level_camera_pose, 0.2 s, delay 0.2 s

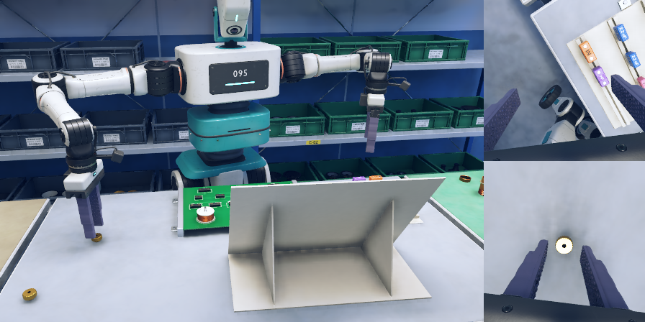R -381 561 872, 0 100 0, -2 0 -100, 46. L 424 465 1245, 0 100 0, -24 0 -97, 128. Base. Camera 1423, 0 40 92, 100 0 0
R405640468500600500498500400046 L606616561500600500476500403128 B500500500

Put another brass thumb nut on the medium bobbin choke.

R405641468500600500498500400046
